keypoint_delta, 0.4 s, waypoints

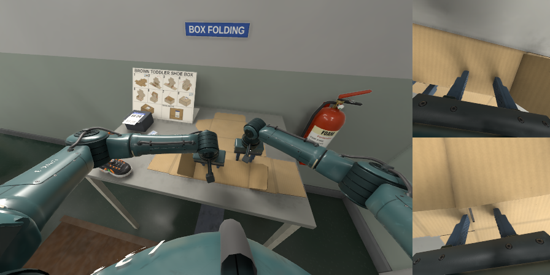R 176 515 439, 2 98 18, -99 0 14, 50. L 20 483 382, 8 93 37, -98 0 20, 50. Base. Head 9 41. Camera 531, 0 66 75, 100 0 0

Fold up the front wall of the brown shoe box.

R501511499500500498500500499 L491453458495511470495510471 B500500500
